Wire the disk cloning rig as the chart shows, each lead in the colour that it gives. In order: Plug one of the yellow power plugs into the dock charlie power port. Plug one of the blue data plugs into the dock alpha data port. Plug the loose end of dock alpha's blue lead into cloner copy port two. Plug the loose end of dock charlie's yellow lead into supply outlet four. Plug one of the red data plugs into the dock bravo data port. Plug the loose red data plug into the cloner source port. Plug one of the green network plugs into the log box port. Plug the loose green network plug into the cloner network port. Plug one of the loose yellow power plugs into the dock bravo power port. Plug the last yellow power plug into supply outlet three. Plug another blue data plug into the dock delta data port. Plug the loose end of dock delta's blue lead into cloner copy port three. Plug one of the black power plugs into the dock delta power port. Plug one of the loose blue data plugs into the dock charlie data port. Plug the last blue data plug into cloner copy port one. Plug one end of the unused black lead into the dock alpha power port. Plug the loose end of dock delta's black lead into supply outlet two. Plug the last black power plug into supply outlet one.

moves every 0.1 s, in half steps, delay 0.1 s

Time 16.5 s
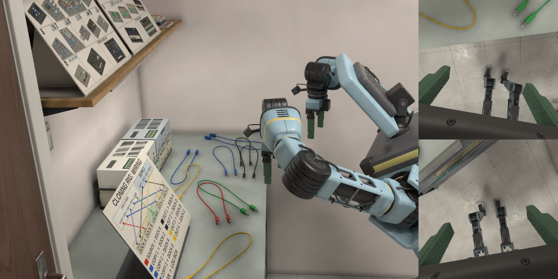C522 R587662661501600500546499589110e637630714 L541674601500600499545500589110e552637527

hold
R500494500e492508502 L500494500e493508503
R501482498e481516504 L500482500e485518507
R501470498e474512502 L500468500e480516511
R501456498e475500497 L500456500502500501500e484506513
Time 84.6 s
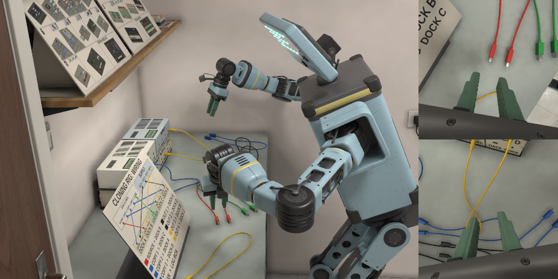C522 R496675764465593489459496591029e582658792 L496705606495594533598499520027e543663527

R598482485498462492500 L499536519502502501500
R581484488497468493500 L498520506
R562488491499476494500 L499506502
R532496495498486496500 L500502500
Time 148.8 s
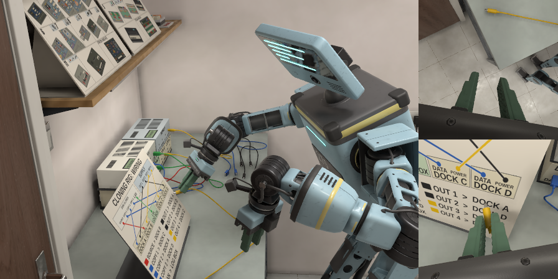C522 R464690623435574483468493594010e519667706 L514672502479596521570500571029e593643464

R490486624496524499500
R490484624496524499500
R490484624497524501500
R491486622497522501500
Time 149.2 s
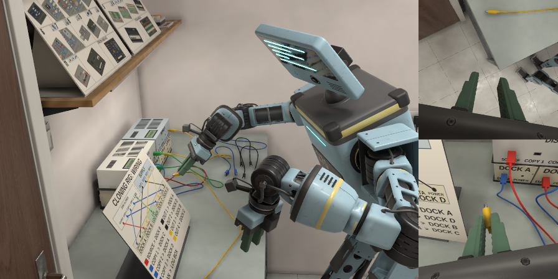C522 R462686650433574493485496599010e529664724 L514672502479596521570500571029e593644464

R490488621496522502500e560472568
R487492617496524502500e559470560
R484498612496524502500
R474520591496522502500
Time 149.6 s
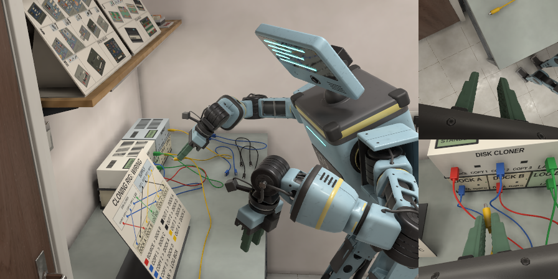C522 R460684675431573502502499600010e542658737 L514671502479596521570500571029e593643464

R464546570496518502500
R457562538499512502500
R456570518499506502500
R458574505
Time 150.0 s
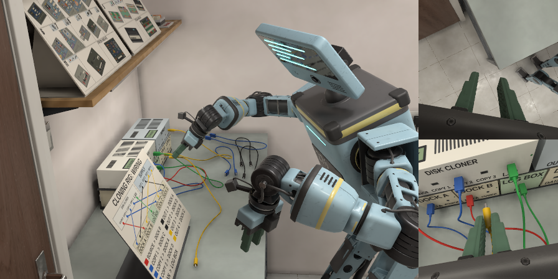C522 R452694688431572509514501599010e543662737 L514672502479596521570500571029e593643464

R461570505
R466560503
R472550502e486512485
R476534503e489508488
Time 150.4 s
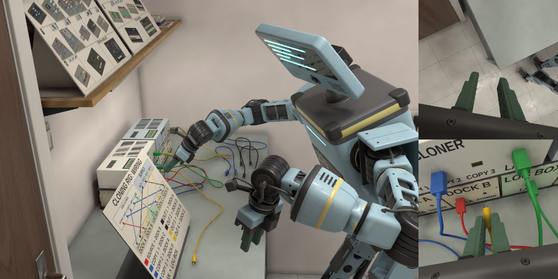C522 R444708690431572509514502599010e541667733 L514672502479596521570500571029e593643464

R482520502
R492510502
hold
hold
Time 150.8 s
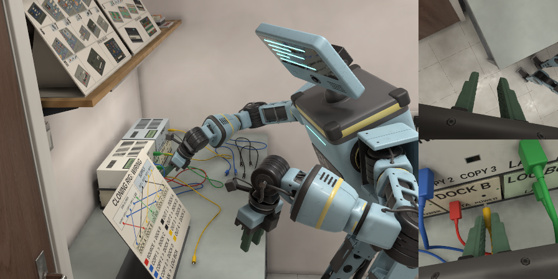C522 R441712690431572509514502599010e540669732 L514672502479596521570500571029e593643464

hold
R490498500
R482498502502500501500
R479498503
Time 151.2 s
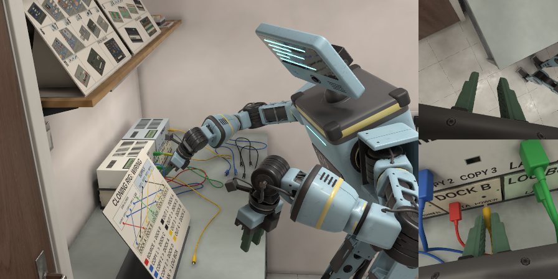C522 R439712690431572509514501599010e539669731 L514672502479596521570500571029e593643464

R481500504
R479500503
R477500501
R476500503
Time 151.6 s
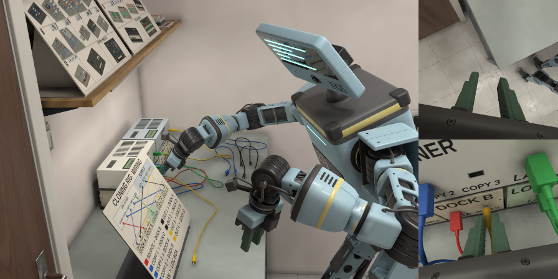C522 R436712691432572509514501599010e537669729 L514671502479596521570500571029e593643464

R473500504
R475502505
hold
hold
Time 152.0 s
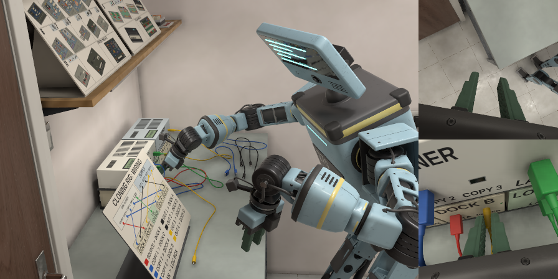C522 R435712691432573509514501599010e536669728 L514671502479596521570500571029e593643464

R483500503
R492500502
R500500500
R504500501
R506500499
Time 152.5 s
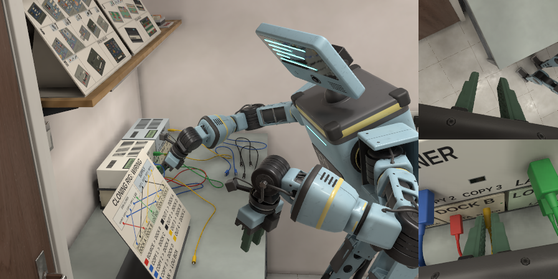C522 R435712691431572509514501599010e536670729 L514672502479596521570500571029e593643464

R506500499
hold
hold
R496500499
R487500501
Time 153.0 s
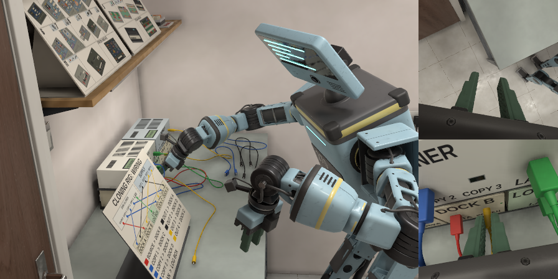C522 R435712691430571509514501599010e536670729 L514672502479596521570500571029e593643464

hold
hold
R493500503
R497500501501500503518
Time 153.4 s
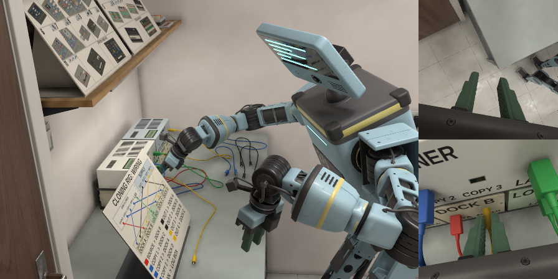C522 R435712691432572509514501599010e536670728 L514672502479596521570500571029e593643464

R499500502
hold
hold
R503496499
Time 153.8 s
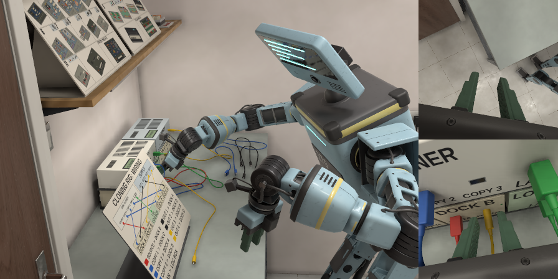C522 R435712691431572509514501599028e536670728 L514672502479596521570500571029e593643464

R515484496
R531468494
R545452494
R556440492e522468532
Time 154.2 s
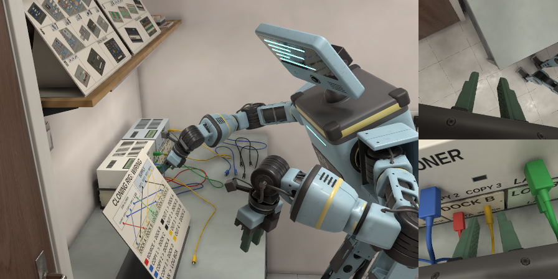C522 R439708690431571509514501599028e539667732 L514672502479596521570500571029e593643464

R561436489e521466529
R561438481502496497500e519468525
R560440466505490493500
R561448450505486489500
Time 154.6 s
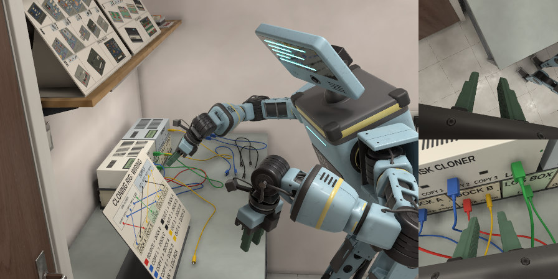C522 R450695687431572509513500599028e542662737 L514671502479596521570500571029e593643464

R556458429507478486500
R547474413511470483500
R535488400512464482500
R526500394512462482500
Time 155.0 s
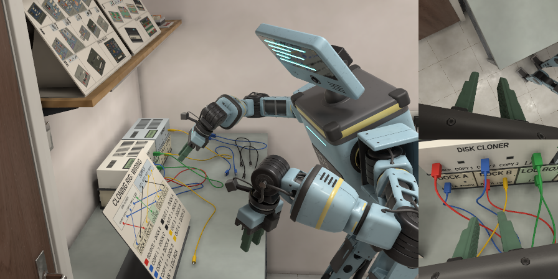C522 R463687671438578502494493600028e536660732 L514672502479596521570500571029e593643464

R520510390512458482500e441502440
R515516389510456482500
R512518390509456484500
R512520390509456484500
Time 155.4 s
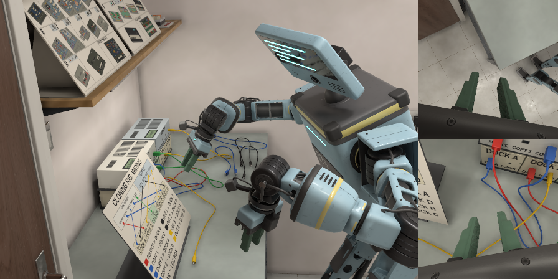C522 R467688650448585492466488593028e526661722 L514672502479596521570500571029e593643464

R511520389506454485500
R511520389505454486500
R511520391503454488500
R511518391502454489500e469500421
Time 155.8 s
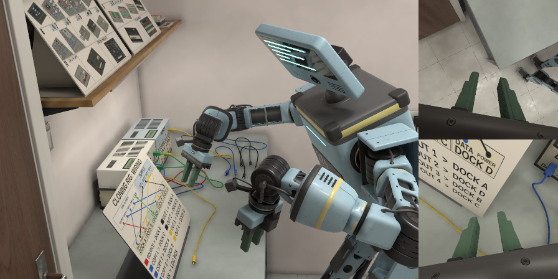C522 R470693623464591481433489573028e515663701 L514672502479596521570500571029e593643464

R512518390500454490500e474498421
R514518391498454492500
R513520393496454492500
R512520394496454492500
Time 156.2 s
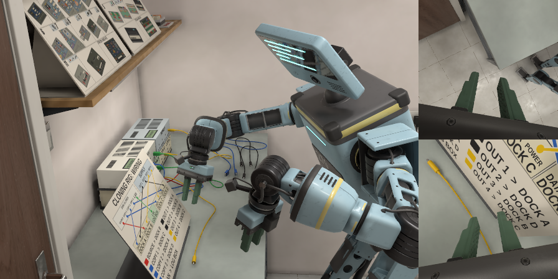C522 R472697602477593472413494550028e511663687 L514672502479596521570500571029e593643464

R511522399495456494500
R510524400493460495500
R509528409492464497500
R509532424494470498500
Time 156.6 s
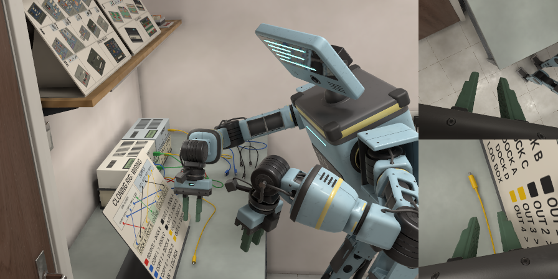C522 R474702580492593464402499520028e509665669 L514672502479596521570500571029e593643464

R503536449496484499500
R500536471497494501500
R500524490
hold
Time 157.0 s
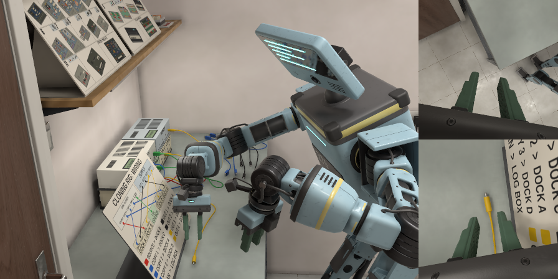C522 R475710568498592460400500505028e511668657 L514672502479596521570500571029e593643464

hold
hold
R500520490500502500497
R499540480502504501495e506506480
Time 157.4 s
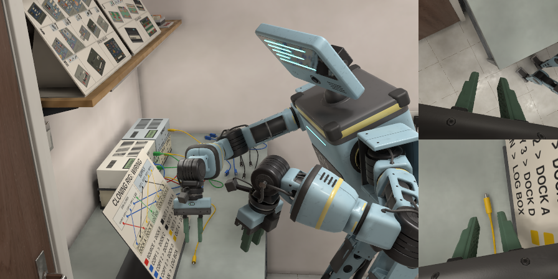C522 R475711568498591460400500506028e512669657 L514672502479596521570500571029e593643464

R500552476
R497548479500502500500
R501540484
R500526490
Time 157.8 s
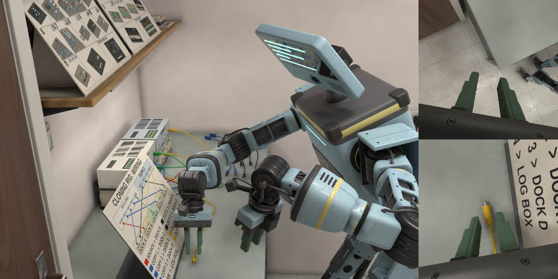C522 R475721563497592460400500507023e514672652 L514672502479596521570500571029e593643464

R499512494
hold
R500502500500500500477
hold
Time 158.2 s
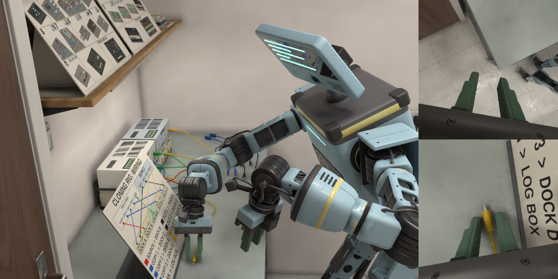C522 R475723562497592460400500507021e514672651 L514672502479596521570500571029e593643464

hold
hold
hold
hold
R497486512500500500506
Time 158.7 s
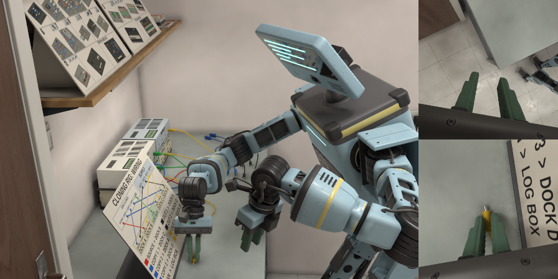C522 R475723562497592460400500507010e514672651 L514672502479596521570500571029e593643464

R493468524
R488446538
R489438548501502498500
R489438563501506498500
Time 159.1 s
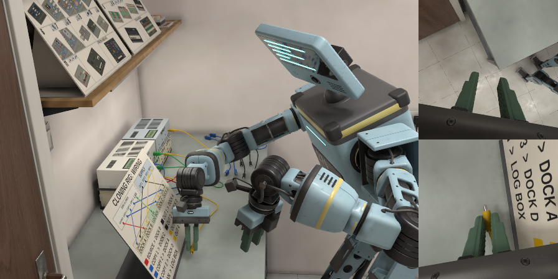C522 R473713570497592461400500508010e511669658 L514672502479596521570500571029e593643464

R488444574504510498500
R488452589504514498500e489478577
R489460597505518496500
R490468607505524496500
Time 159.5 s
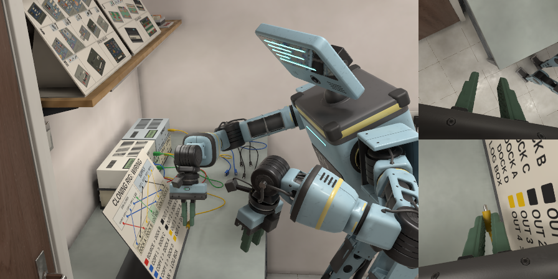C522 R471703588494593463402501518011e509665675 L514672502479596521570500571029e593644464

R490474614505526496500
R491482620505528496500
R490484621505530496500
R490486624505532496500e527486591
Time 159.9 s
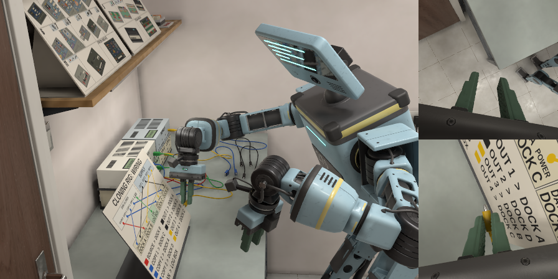C522 R468698613489594468408502538011e513664695 L514672502479596521570500571029e593643464

R492486625505532496500e531484589
R492486625506532499500e536484585
R493488624506532499500
R491484622504532498500
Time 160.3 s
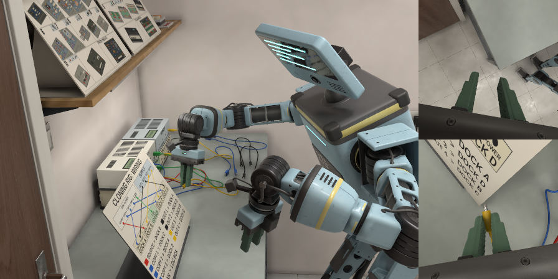C522 R467695640483595475420502559011e521661713 L514672502479596521570500571029e593643464

R492486625504532498500
R492484625503532499500
R492486625502532501500
R490486624503530502500
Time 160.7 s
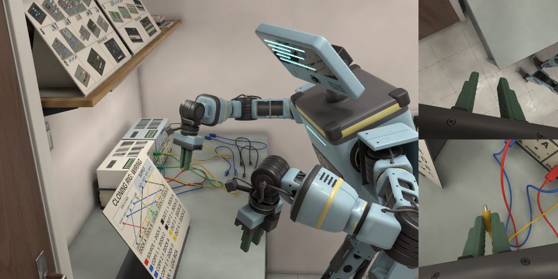C522 R465692667479596481436501577011e531658728 L514672502479596521570500571029e593643464

R490486624503532502500e551476552
R491486622502532501500e552476548
R493484624501532503500e549480541
R492486625501532503500e547478537
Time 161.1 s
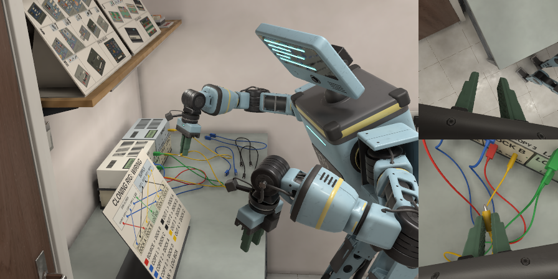C522 R463688694474596488456499590011e542653738 L514672502479596521570500571029e593643464

R491484627502532504500e546480532
R492484625501532506500
R491486622499532504500
R492490621499532504500
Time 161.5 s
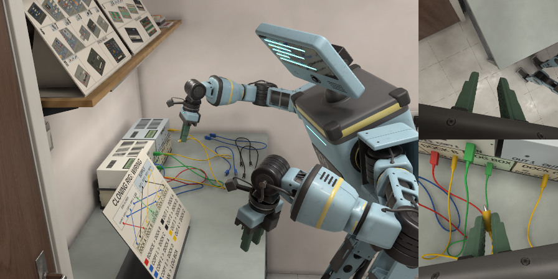C522 R461685721469595495478498598011e551650744 L514672502479596521570500571029e593643464

R491490620501532506500
R490494617500530507500
R487504607498530506500
R485526586498528506500
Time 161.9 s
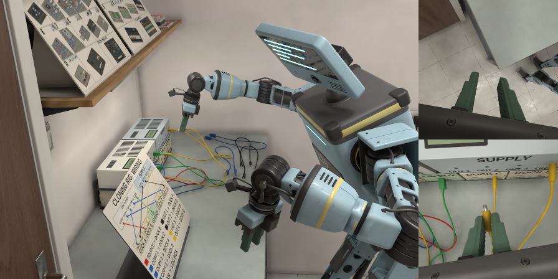C522 R460684747464593502501499600011e554648746 L514672502479596521570500571029e593643464

R478546560498524506500
R469550535499518504500
R464540514501510503500
R463526504
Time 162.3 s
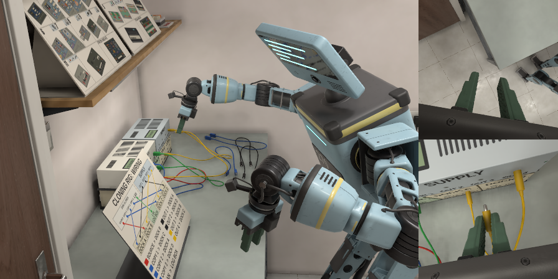C522 R454693756462592505515500599011e550652743 L514672502479596521570500571029e593643464

R471510504
R483502500
hold
hold
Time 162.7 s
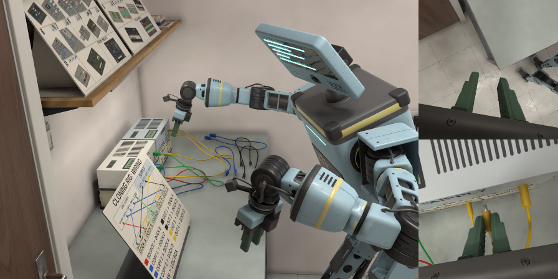C522 R449695756462592506515500599011e546653741 L514672502479596521570500571029e593643464

hold
R492500502501500503490
R483500503e487494494
R481500504
R481498504
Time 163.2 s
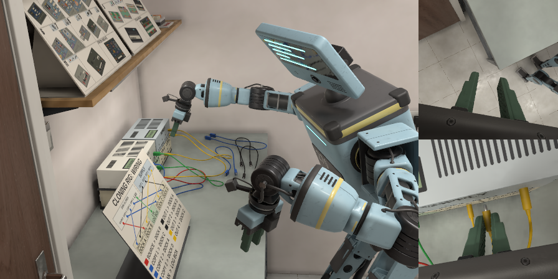C522 R447695757461592506515500599010e544652739 L514672502479596521570500571029e593643464

R479500503
R478500504
R478500504
R475502505
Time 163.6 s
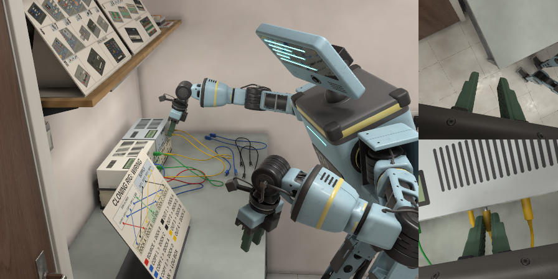C522 R445695757462592505515500599010e539652736 L514672502479596521570500571029e593643464

hold
hold
hold
hold
R494502501
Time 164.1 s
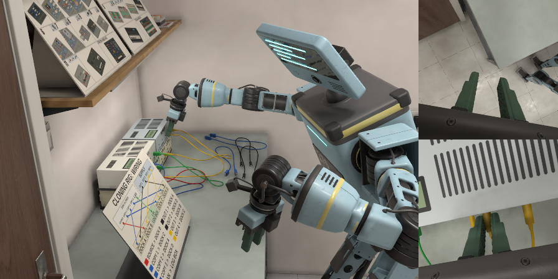C522 R443695757463593506515500599010e537652735 L514672502479596521570500571029e593643464

R503502499
R507502500
R508500498
R508500498
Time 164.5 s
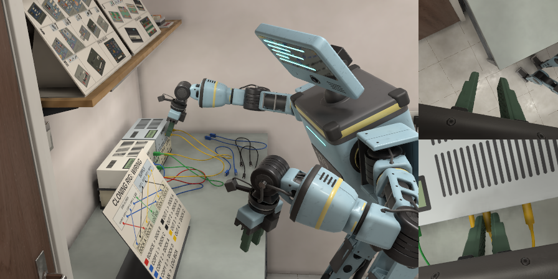C522 R443695757460591506515500599010e540653737 L514672502479596521570500571029e593643464

hold
hold
R497500501
R489500502
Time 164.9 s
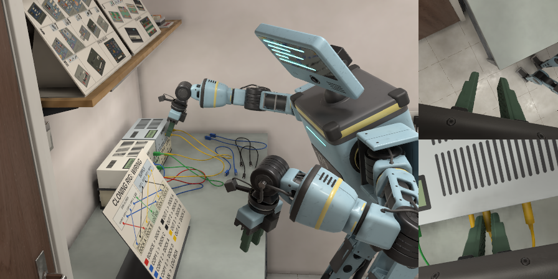C522 R444695757460592506515500599010e540653737 L514672502479596521570500571029e593643464

R487500501
R489500502
R496500502
R502500501501502503518
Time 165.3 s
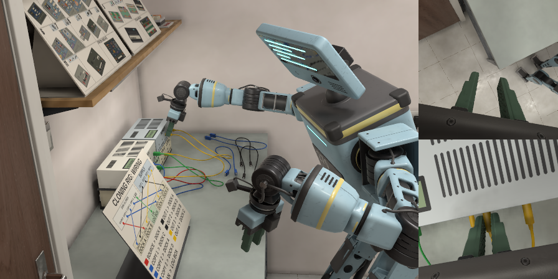C522 R443695757462592506515500599010e538652735 L514672502479596521570500571029e593643464

hold
hold
hold
R503498499 L499502504
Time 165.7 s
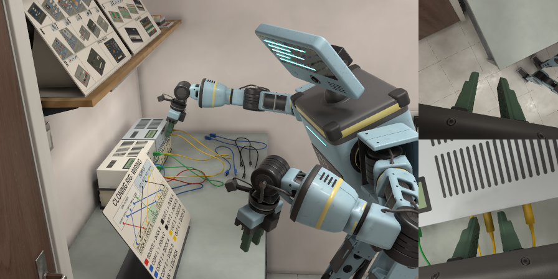C522 R443695757461592506516500599028e539653736 L514672502479596521570500571029e593643464

R508482498 L494506530500506500500
R518464495500498500500 L488510560498512499500
R530452477501488498500 L482516587498516499500
R543450454501478496500 L478520606498520499500
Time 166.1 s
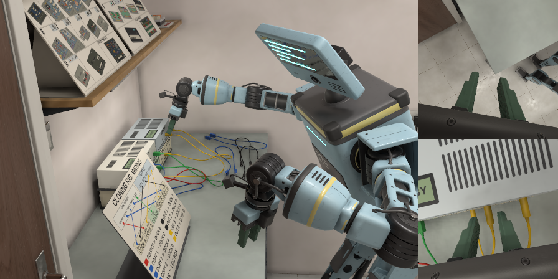C522 R447688755461592505512499599028e543651739 L511674513481596521575500566029e586645465

R551458436502470494500 L478522613501522498500
R554468425503464492500 L477520615501522498500e415510536
R554476418501458491500 L477520615500522500500e416508542
R554478414501456491500 L477520615500524500500e414510551
